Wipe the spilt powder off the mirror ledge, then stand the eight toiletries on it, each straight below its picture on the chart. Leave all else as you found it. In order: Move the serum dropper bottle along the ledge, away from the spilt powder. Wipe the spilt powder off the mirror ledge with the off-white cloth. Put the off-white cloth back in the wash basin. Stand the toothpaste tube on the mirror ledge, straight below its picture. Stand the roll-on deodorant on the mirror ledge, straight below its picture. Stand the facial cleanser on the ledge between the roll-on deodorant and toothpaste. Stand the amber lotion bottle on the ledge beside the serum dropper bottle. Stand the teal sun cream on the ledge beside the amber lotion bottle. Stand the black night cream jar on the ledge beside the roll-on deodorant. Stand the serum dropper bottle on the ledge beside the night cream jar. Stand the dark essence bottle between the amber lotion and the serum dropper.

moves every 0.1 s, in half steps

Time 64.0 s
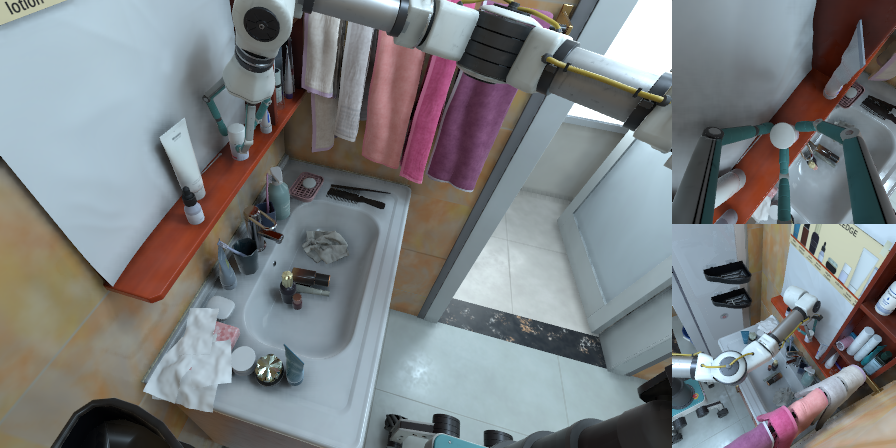C548 R455605401468591527593536488038t500476699i523513700m479513699e567549391

Rt500495501i504502500m496502501
Rt500496501i502501500m497502501
hold
Rt500499500m499500500
hold
R502494497
hold
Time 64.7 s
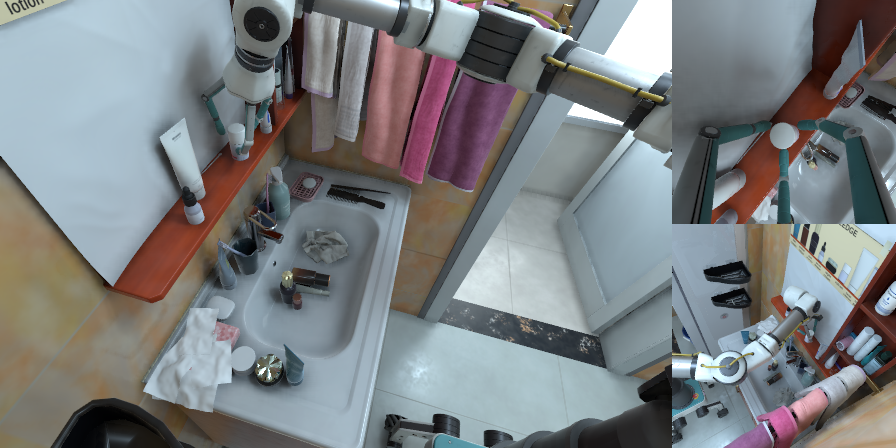C548 R455605401468591527593536488047t500470700i526515700m474515700e567549391

R504492498
hold
hold
R502494497
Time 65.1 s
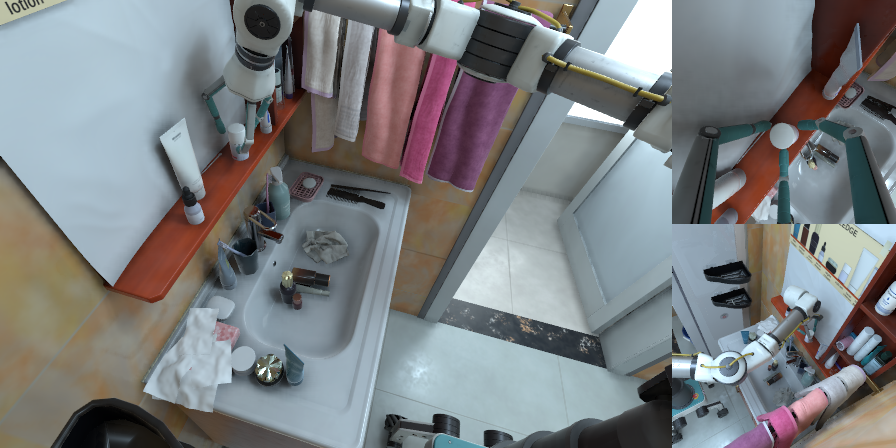C548 R456604401468591527593536488047t500470700i526515700m474515700e567549391

hold
R502494497
hold
hold
R505468494
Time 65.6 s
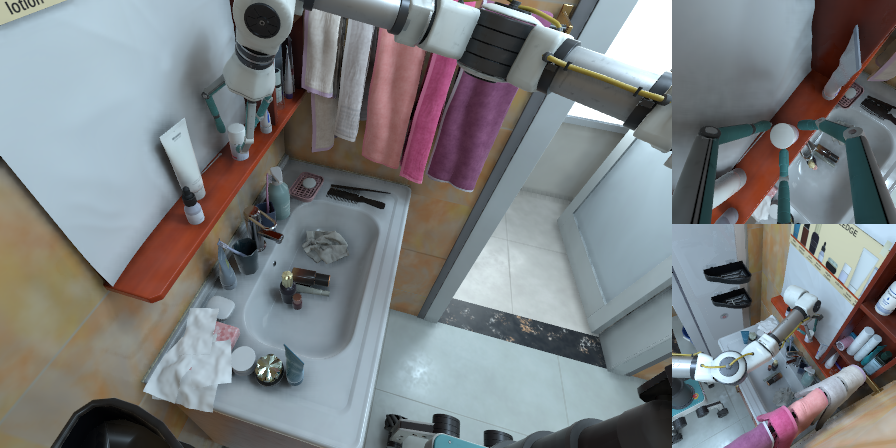C548 R456604401468591527593536488047t500470700i526515700m474515700e567549391

R509442492
R510422490
R512420487500498500500t500503500i497498500m503499500
R509422474498490499500t500503499i496497499m504498499
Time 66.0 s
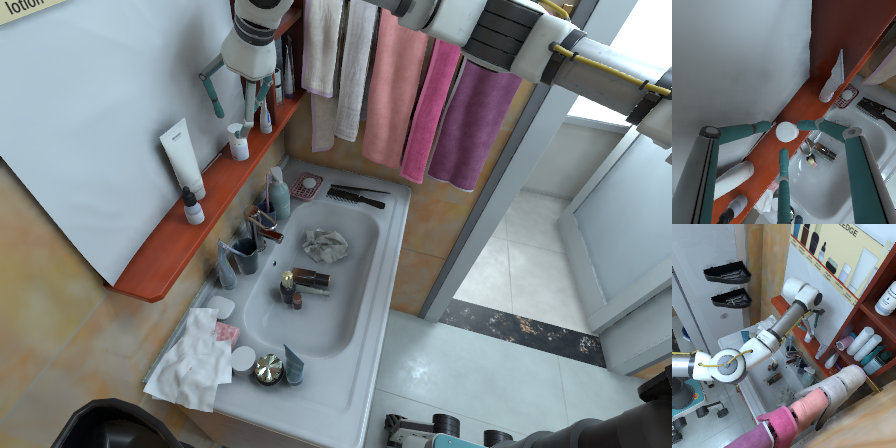C548 R457594400468591527593536489046t500471700i526515700m475515700e567544391

R507428460496480499500t500509498i489494497m511494497
R499434447493468502500t500502500i498499500m502499500
R495440442492460504500t500506499i493496498m506496499
R488444442490454507500t500497501i504503501m496502501
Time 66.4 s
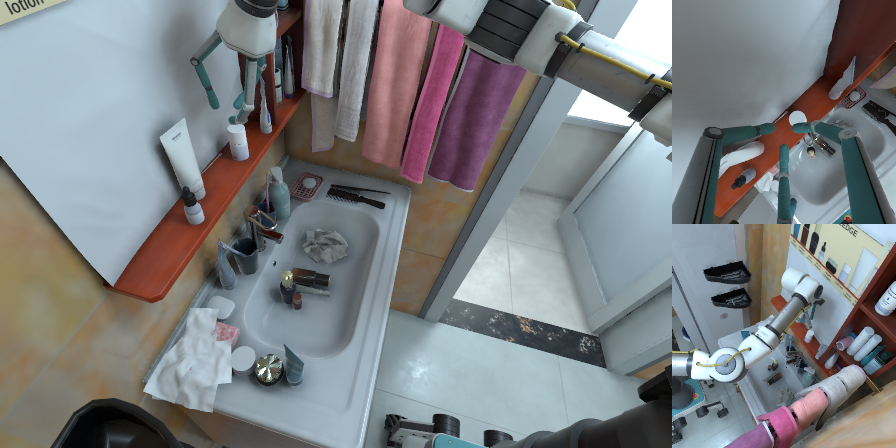C548 R456583392464591518593537503028t500479698i517510698m483510698e568541391

R481450444491450508500m496502501
R476458445492450511500
R471462444493450512500i502501501
R467468441494450515500
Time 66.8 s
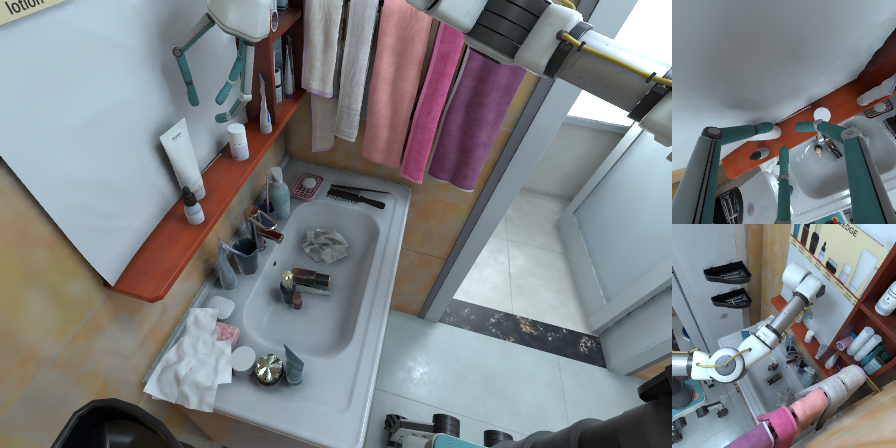C548 R451577383456590503587542526039t500474699i523513699m478513699e568541391

R463472438494450515500
R459480440495454516500
R460486443495460516500
R461492452498470513500
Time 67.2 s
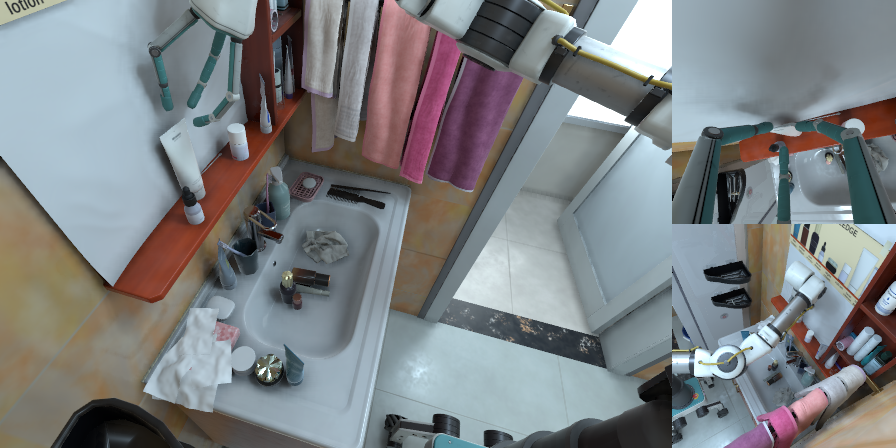C548 R444574373450586489575550544039t500474699i523513700m478513699e565543389

R464496464497480510500
R477496478
R488498486
hold
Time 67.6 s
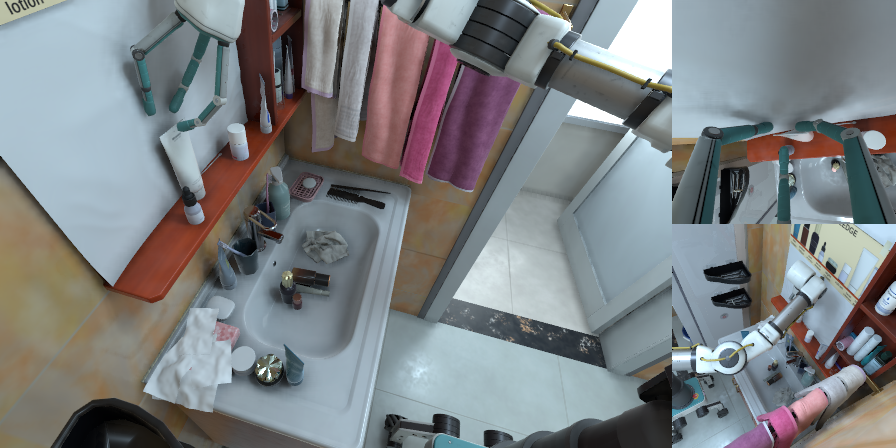C548 R440574370448584485570552549039t500474699i523513700m478513699e562544386

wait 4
R502498497
hold
hold
R502522497502496501500
R502546497502492501500
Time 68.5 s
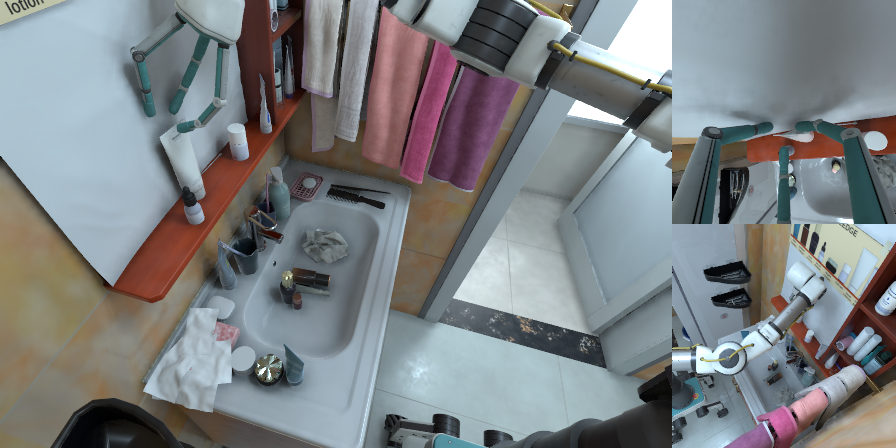C548 R440575369447584485569553549039t500474699i523513700m478513699e562544386

R502564497
R501566498500492500500
R502560497
R504550495
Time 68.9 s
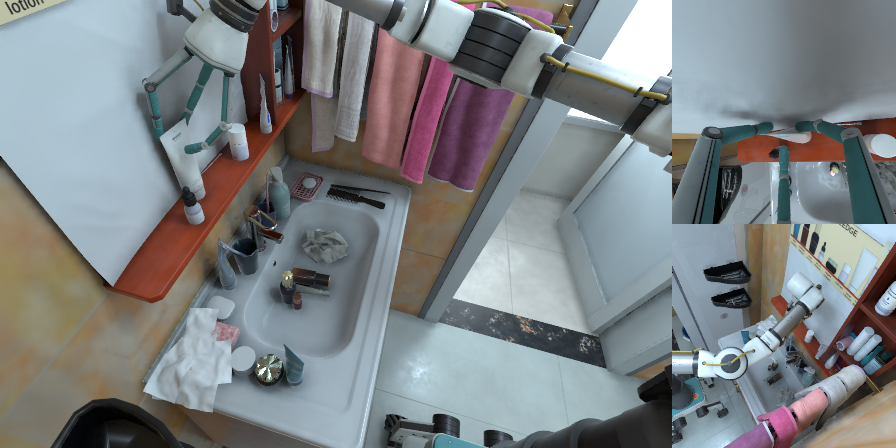C548 R440585370448584483567552552039t500474699i523513700m478513699e563550388

R504534495
hold
hold
Rt500502500i497498500m502499500
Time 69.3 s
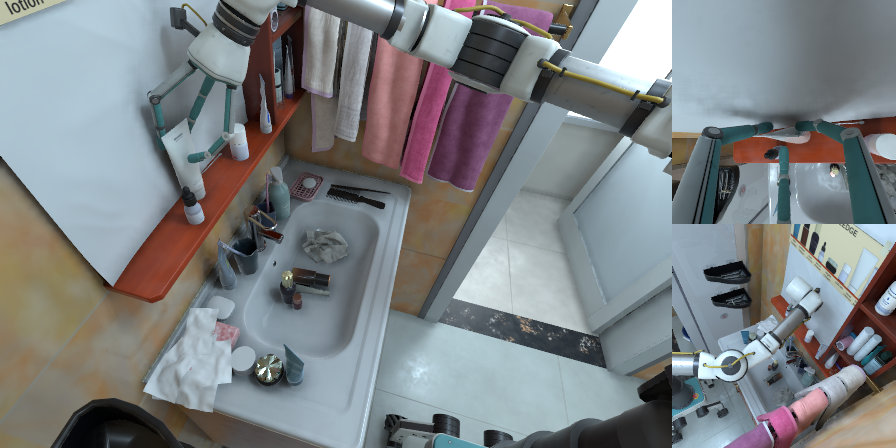C548 R440589369448584483567552552039t500474699i523513700m478513699e564552388

Rt500504500i495497500m504498500
Rt500504500
Rt500504500i495498500m504498500
Rt500504500i495498500m504498500
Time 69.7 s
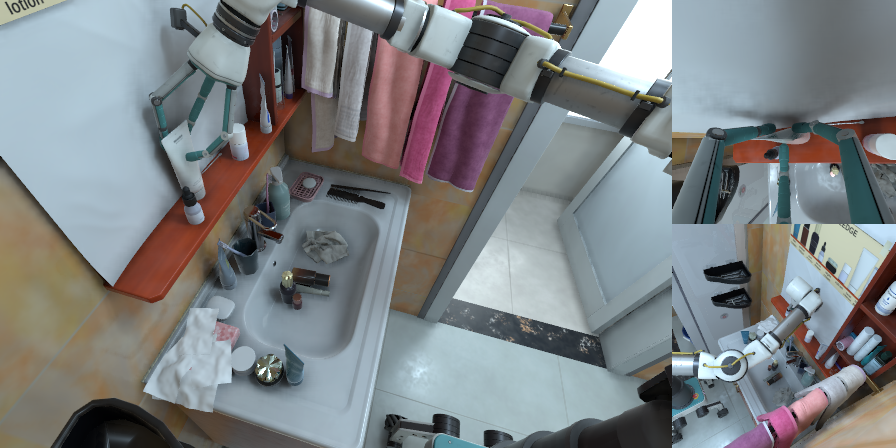C548 R440589369448584483567552552029t500479699i518510700m482511699e564552388

Rt500504500i495497500m504498500
Rt500504500i499500499m499500500
Rt500505500m499500500
Rt500502499i494497498m506497498
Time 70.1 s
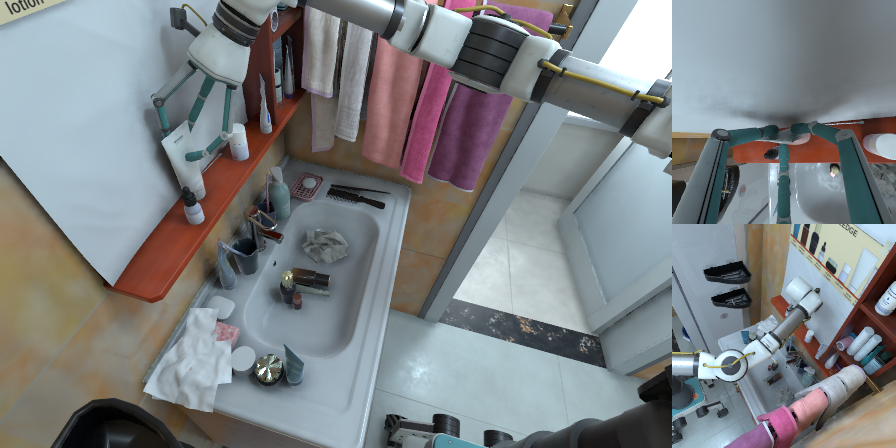C548 R440589369448584483567552552023t500485700i516509699m482510700e564552388

Rt500504498i489494497m513493496
Rt500508497i484491495m518490494
Rt500509497i486495496
Ri489499496m515492495
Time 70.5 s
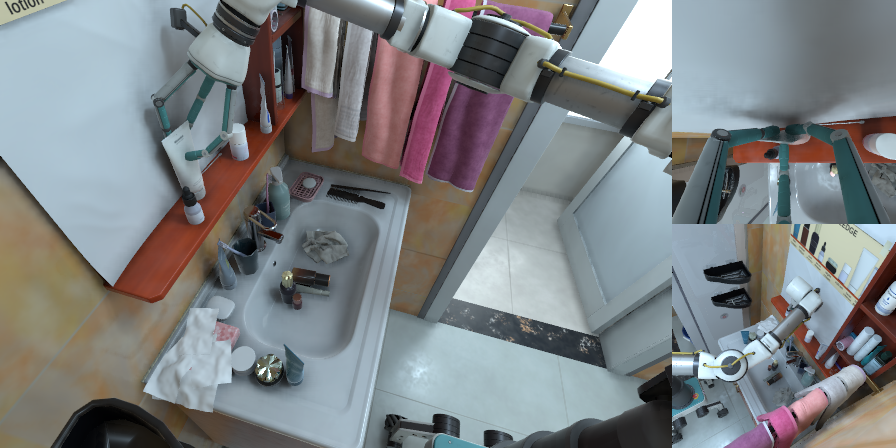C548 R440589369448584483567552552016t500486698i511503698m484510699e564552388

Rt500504499i494504499m510494497
Rt500503499i494504499m510493497
Ri493504499m510492497
Rm511491496
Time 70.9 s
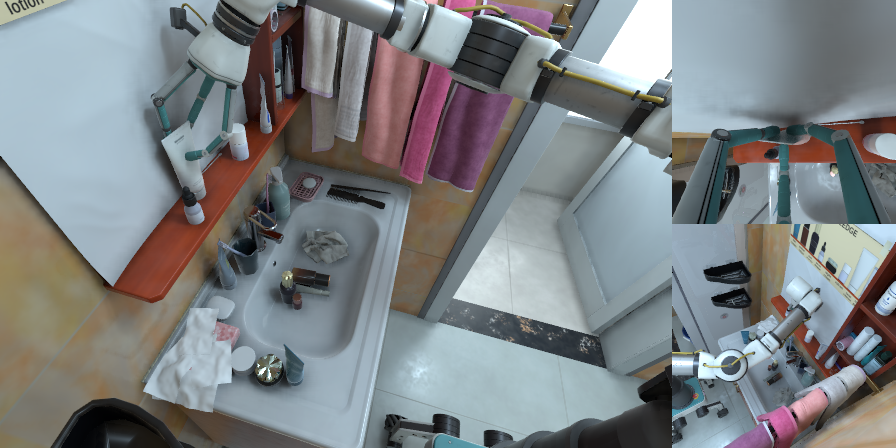C548 R440589369448584483567552552017t500486698i511505698m483510699e564552388

hold
hold
R506486499
R512474501500502500500
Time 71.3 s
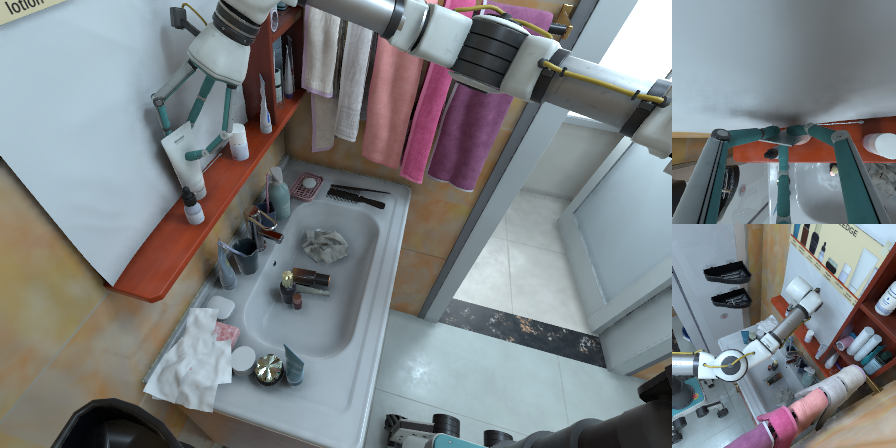C548 R440589370448584483567552552017t500487698i510506698m482509699e564552388

R522466504500508497500
R532466504498514496500i494496498m512495497
R540470507495518494500
R543474509493522492500t500504499i493496497m513494496
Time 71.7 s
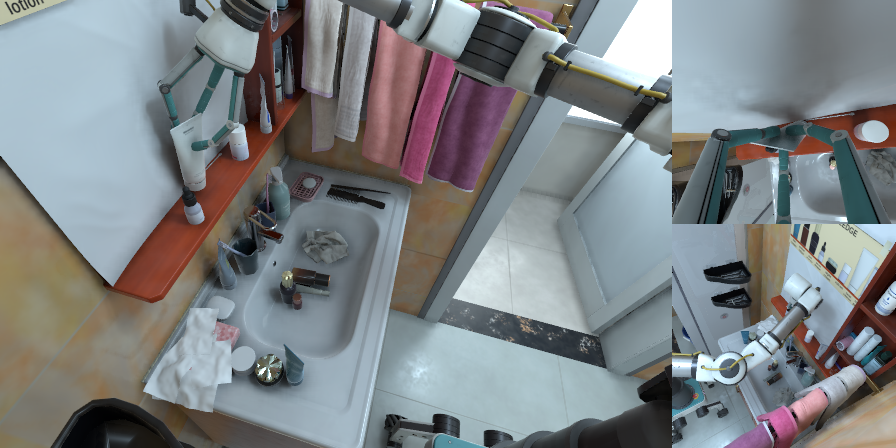C548 R444585371449585485571552548016t500487698i510504698m483509700e566550390

R552478513492528491500t500505498i491498497m513492495
R560480519491534488500t500506498i489498496m514491495
R567482524489542487500
R570482529488546486500i491499497m514490494
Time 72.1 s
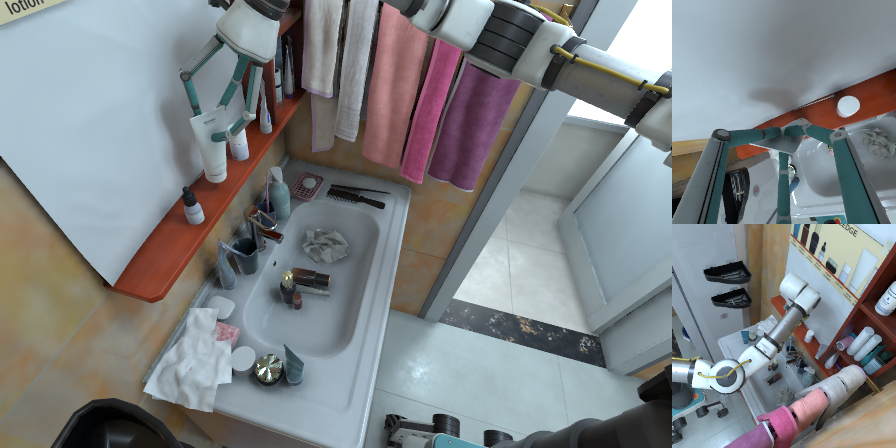C548 R452582374451587489581550532013t500489697i508503697m483509700e571548395

R566486531488548486500i491500497
R560488534489548487500
R554490535489550487500i491501497
R548490536490550490500i491501498m515490494
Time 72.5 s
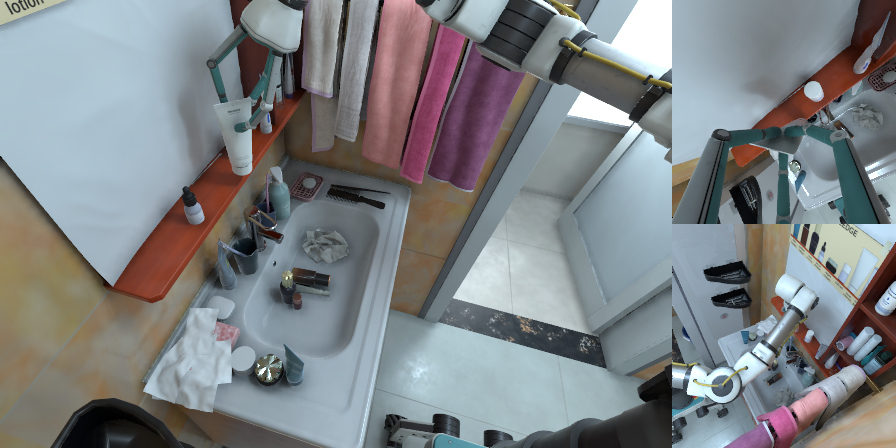C548 R463581381456590497590544503013t500489697i508503697m483509700e577547399

R543490539490550490500
R536492542492550491500i491501498
R531494545492550491500
R527494545493550492500m515490494
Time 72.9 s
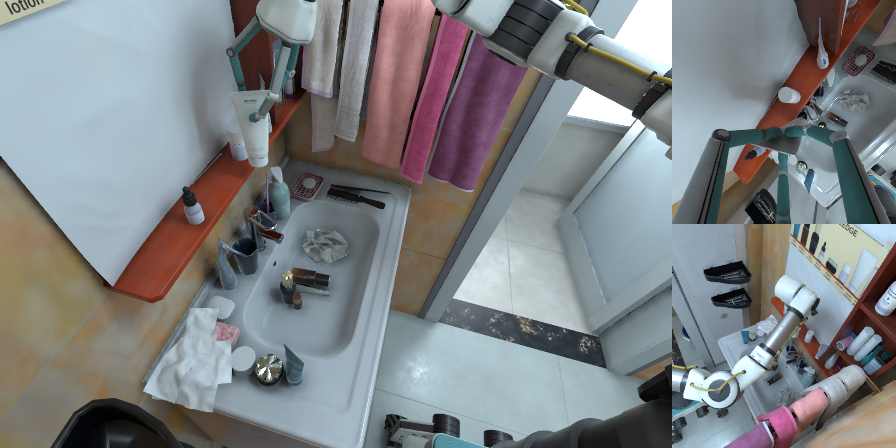C548 R469580388460591503589540477013t500489697i508503697m483508700e580545401

R519494549494552495500
R515496551494552495500
R507498558494552498500
R501500563494552498500
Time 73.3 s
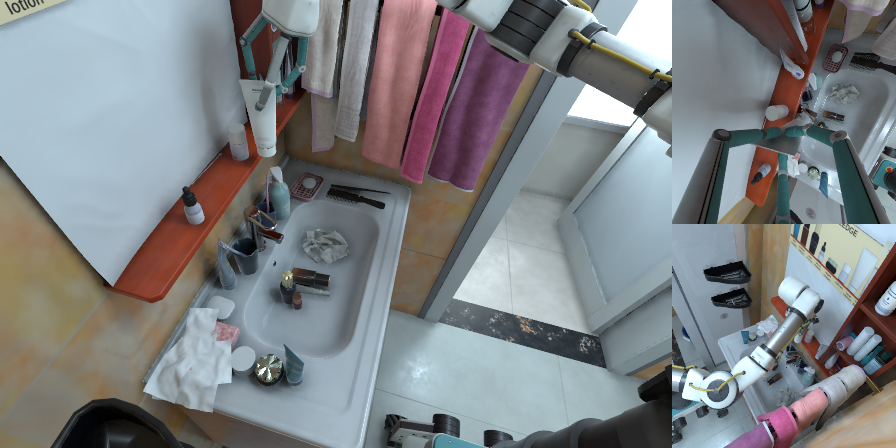C548 R471580396463593510581537455013t500489697i508503697m483508700e581544401

R493500567496548499500i491502498
R486502569496544499500
R481502563498536499500i492496497m515493495
R481504556500528500500
